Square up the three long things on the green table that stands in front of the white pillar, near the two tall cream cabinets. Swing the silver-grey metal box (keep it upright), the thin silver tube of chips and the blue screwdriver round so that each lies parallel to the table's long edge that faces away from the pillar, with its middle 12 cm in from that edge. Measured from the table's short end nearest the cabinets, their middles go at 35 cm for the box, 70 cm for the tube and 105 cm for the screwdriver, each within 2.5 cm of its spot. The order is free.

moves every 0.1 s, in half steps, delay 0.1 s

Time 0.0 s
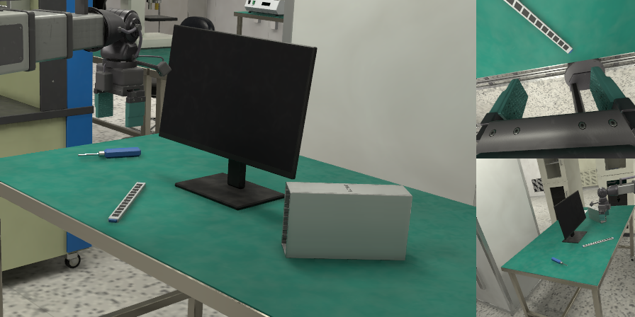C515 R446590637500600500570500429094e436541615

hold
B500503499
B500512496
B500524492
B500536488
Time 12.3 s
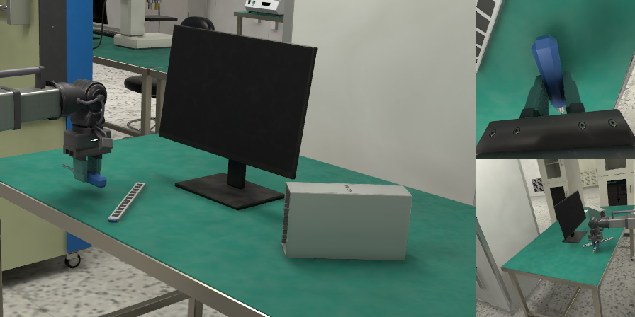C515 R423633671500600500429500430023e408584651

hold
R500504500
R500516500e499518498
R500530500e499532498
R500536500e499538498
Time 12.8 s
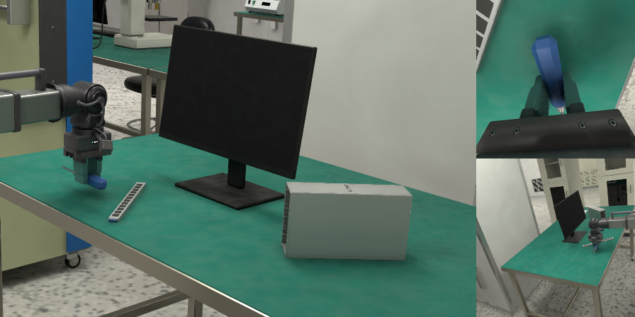C515 R423635671500600500429500430023e408585651

R500528500e499528498
hold
hold
hold
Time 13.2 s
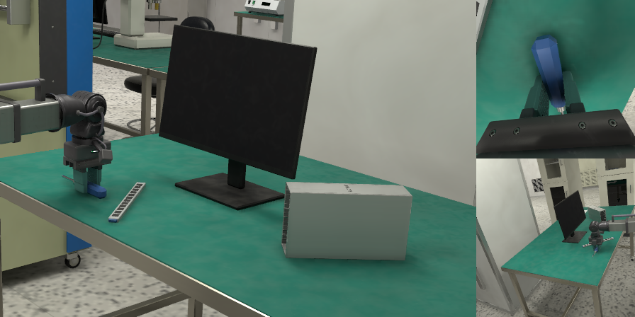C515 R423639671500600500429500430023e408591651

hold
hold
hold
hold
R500500500500500500519
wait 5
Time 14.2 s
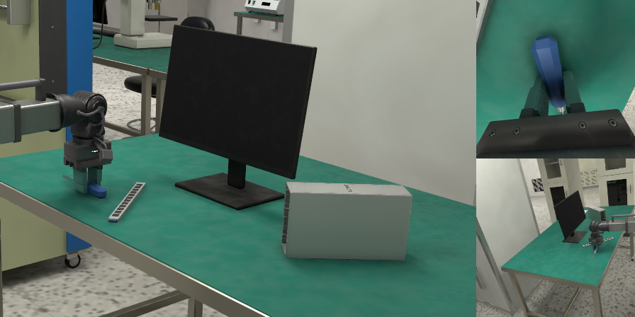C515 R423639671500600500429500430029e408590651

hold
hold
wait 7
R498490501e498490501
R498472501e498472501
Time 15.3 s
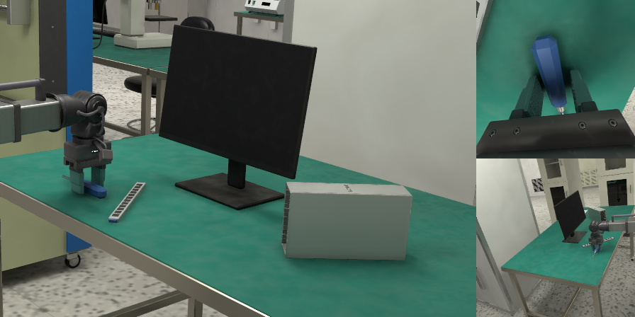C515 R423639671500600500429500430042e408590651

R500456500e500458500
R502450499e500452500
R500454500e500454500
R500468500e499468498
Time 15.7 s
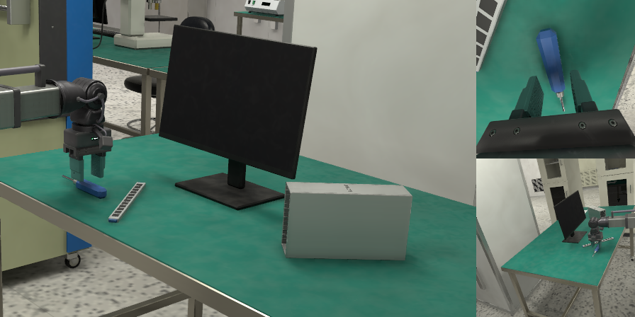C515 R423631671500600500429500430042e408583651

hold
hold
hold
hold
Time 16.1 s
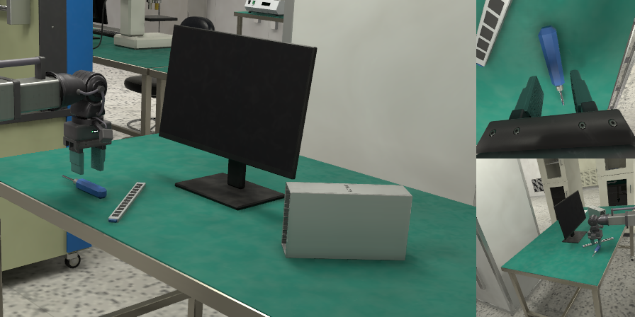C515 R423628671500600500429500430042e408579651

R509500495500510500507
R519500488500520500500
R529500481500528500500
R536500478500534500500
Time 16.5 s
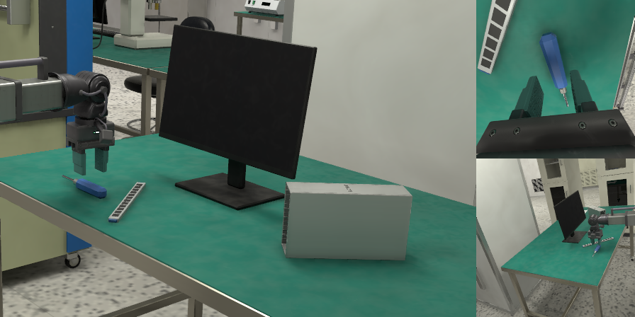C515 R425628670500600500423500436045e410579650

R541500475500540500500
R541500475500542500500
R540500473499540498500
R540500473499538498500
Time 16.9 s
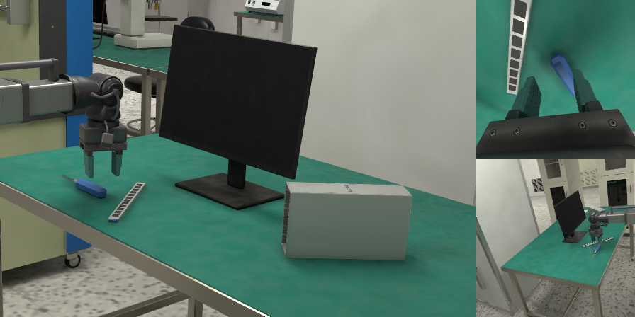C515 R434628665499600500408499460049e416579646

R541500475500540500500
R541500475500540500500
R541500475500540500500
R539500476499538498500
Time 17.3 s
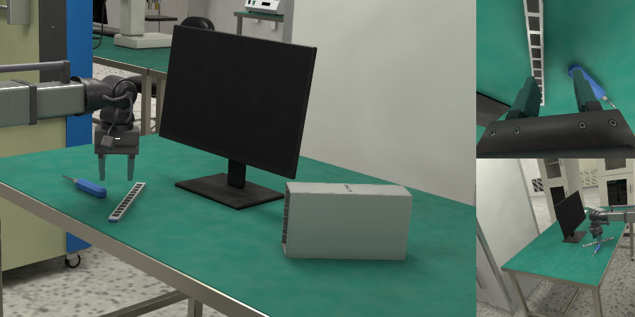C515 R442628659500600500401500487049e424579642

R532500479499532498500
R523500484500524500500
R513500491500514500500
hold
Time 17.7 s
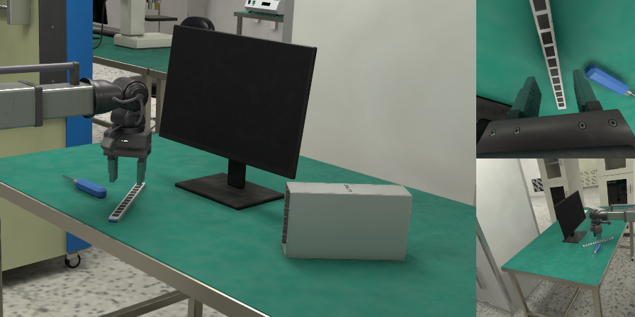C515 R448628655500600500400500509049e429579639

hold
hold
R500506500
R500518500e500518500
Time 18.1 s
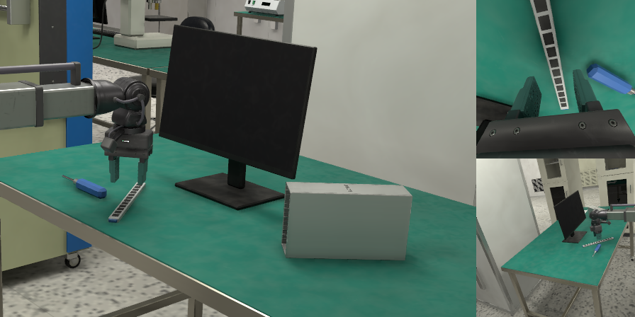C515 R449628655500600500400500510049e430579639

R500534500e500534500
R500546500e500542500
R500550500e500548500
R500544500e500544500
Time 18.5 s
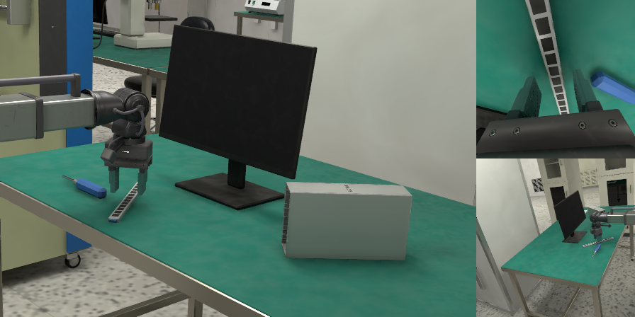C515 R449635655500600500400500510049e430585639

R500528500e500528500
hold
hold
hold
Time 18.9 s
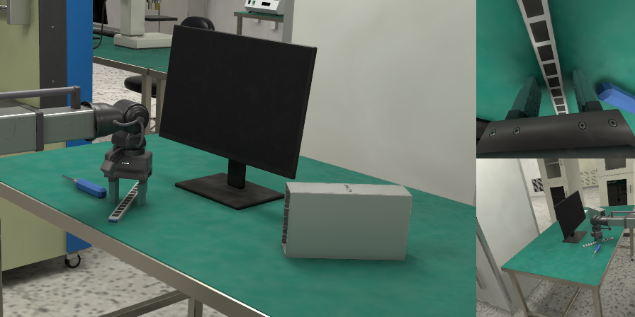C515 R449640655500600500400500510049e430591639

R500498500500500500469
hold
R500500500
hold
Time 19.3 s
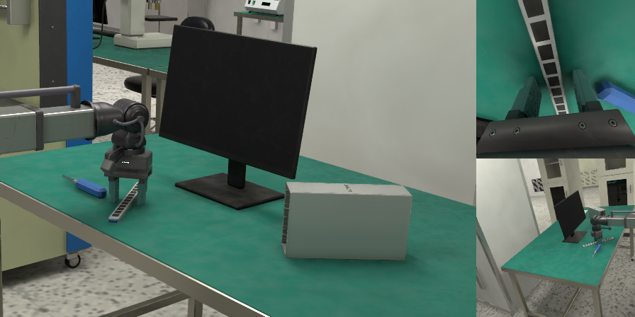C515 R449640655500600500400500510047e430591639

hold
hold
hold
hold
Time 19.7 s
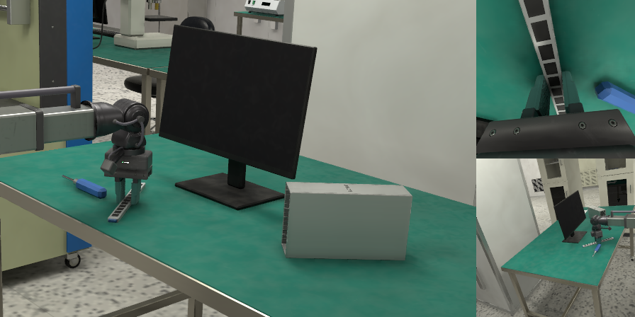C515 R449640655500600500400500509021e430591639

hold
R500500500500500500496
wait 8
R500496500
R500484500e500484500
R500470500e500470500
R500464500e500464500
R500472500e500472500
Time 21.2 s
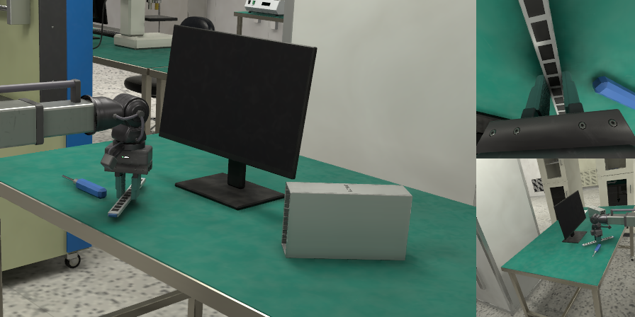C515 R449636655500600500400500510021e430588639

hold
hold
hold
R511500486500490500500
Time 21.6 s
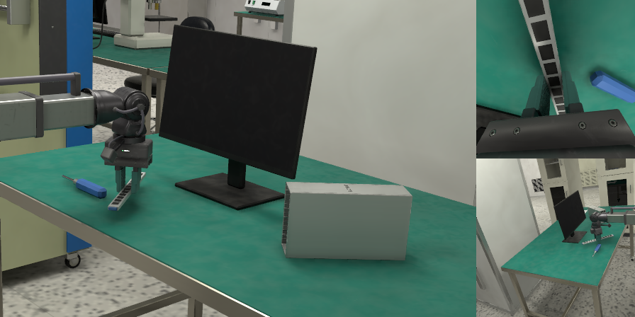C515 R449633655500600500400500510021e430584639

R524500468500480500500
R537500450500470500500
R545500439500466500500
R551500432500462500500
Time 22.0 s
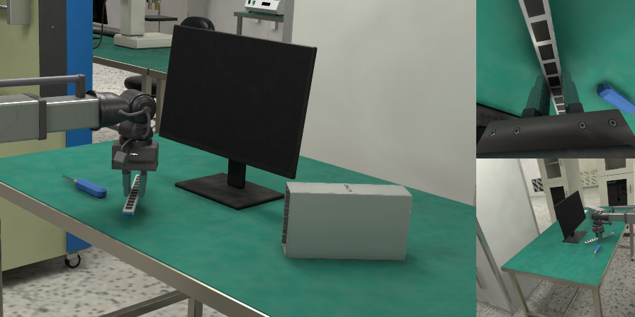C515 R454633648500600500400500494021e433585634

R551500432500460500500
R551500432499460498500
R551500432499460498500
R553500431500460500500
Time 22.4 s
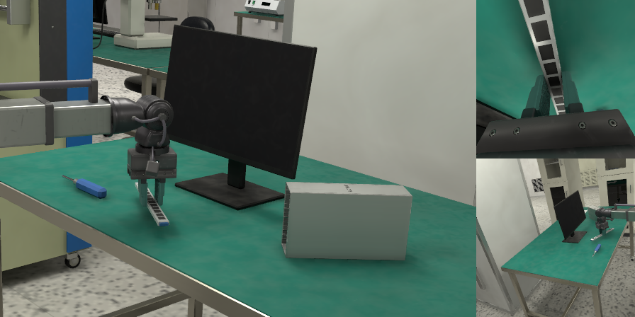C515 R465633634500600500406500466021e442585623

R552500434500460500500
R551500432499460498500
R549500433497460499500
R541500444498466501500
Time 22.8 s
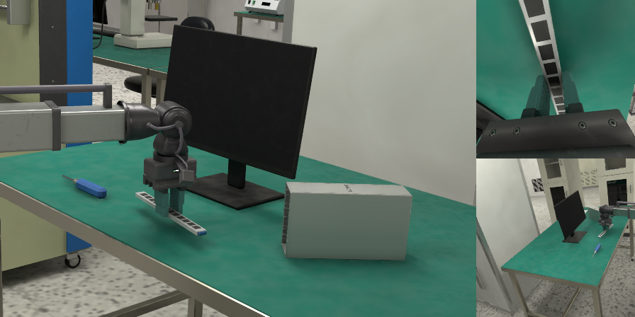C515 R476633620500600501420501441021e452585611

R531500460500476500500
R518500478500488500500
hold
hold
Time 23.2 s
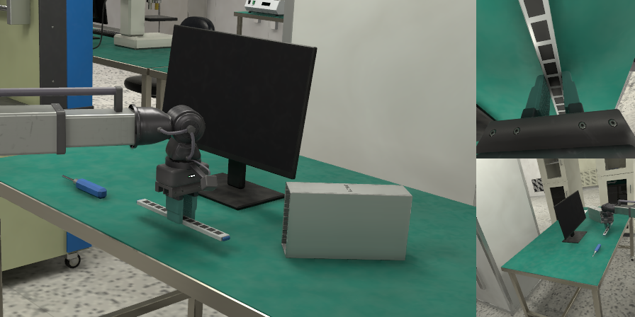C515 R481633613500600500429500429021e458585604

hold
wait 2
R500510500e498510501
R500524500e498526501
R500536500500498500500e497536499
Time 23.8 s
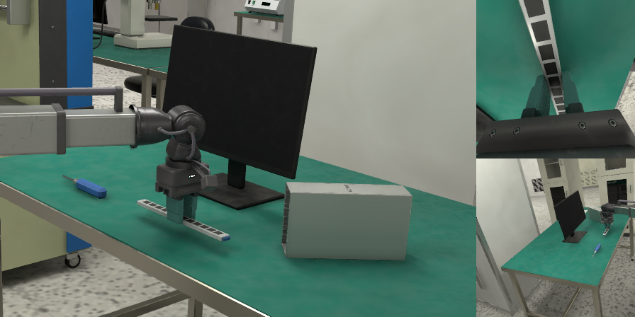C515 R481634613500600500429500429021e458585604

R500534500e498534501
hold
hold
R500500500500500500505
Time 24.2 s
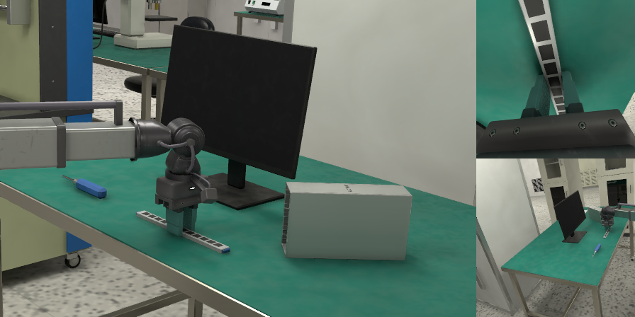C515 R481640613500600500430500429022e458591604

hold
hold
hold
hold
hold
R500500500500500500518
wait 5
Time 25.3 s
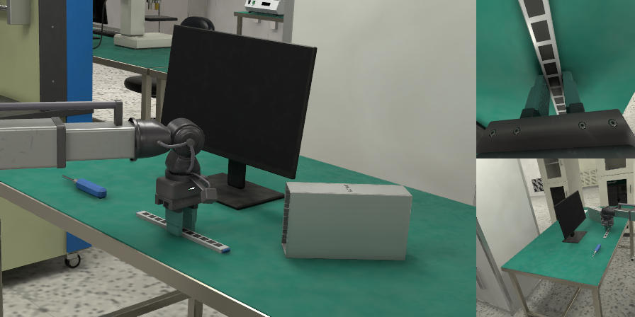C515 R481640613500600500430500429027e458591604

hold
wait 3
R500498500
R500488500e500488500
R500476500e500476500
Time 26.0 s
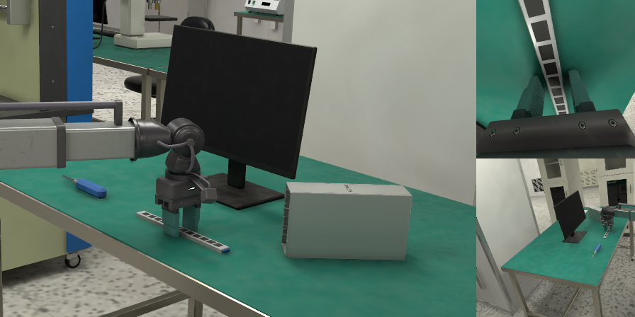C515 R481640613500600500430500429039e458591604

R500462500e500464500
R500450500e500456500
R500440500e500452500
R500440500e500452500
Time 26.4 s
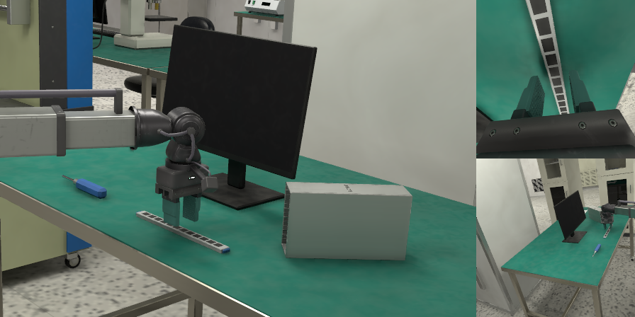C515 R481633613500600500430500429039e458584604

R500438500e500454500
R500440500e500454500
R500440500e500454500
R500438500e500454500
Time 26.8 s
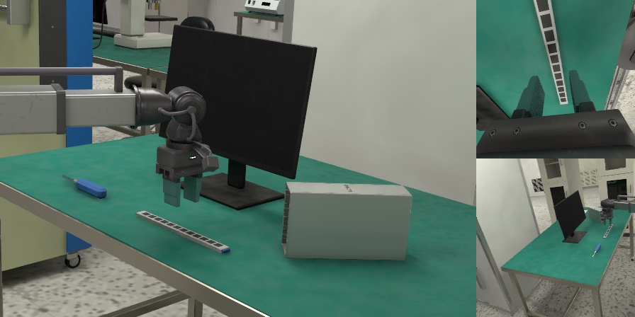C515 R481623613500600500430500429039e458574604

R500442500e500454500
R500440500e500452500
R500440500e500454500
R500440500e500454500
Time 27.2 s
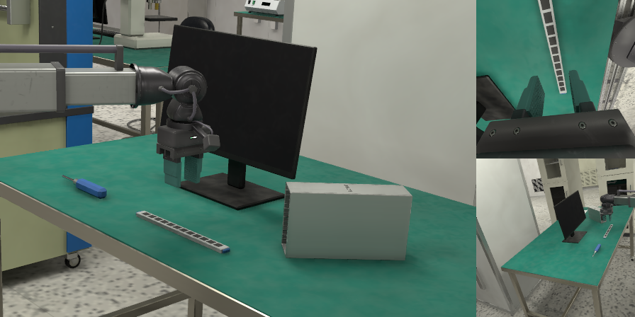C515 R481613613500600500430500429039e458564604

R500446500e500454500
R500456500e500456500
R500472500e500472500
hold
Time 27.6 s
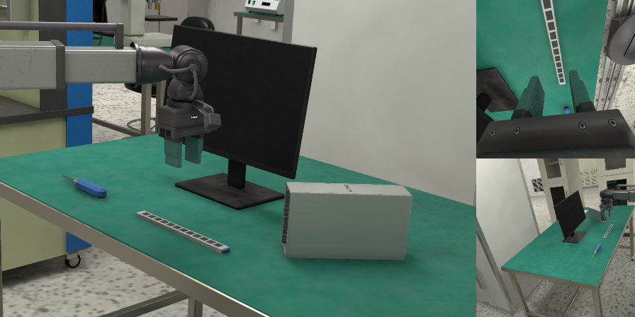C515 R481603613500600500430500429039e458554604

hold
hold
hold
R524500495500492500540
